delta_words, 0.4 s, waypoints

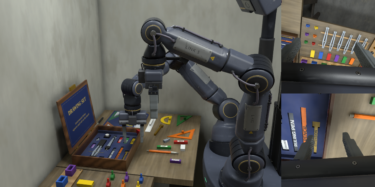R -46 622 1210, -1 99 -10, 100 0 -1, 58. L 33 351 890, 0 100 0, -8 0 -100, 110. Base. Camera 695, -1 33 94, 100 3 0

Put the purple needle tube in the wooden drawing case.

R right 154 down 12 near 57 tipnear 9 ccw 16 tipright 1 L tipaway 0 B500500500
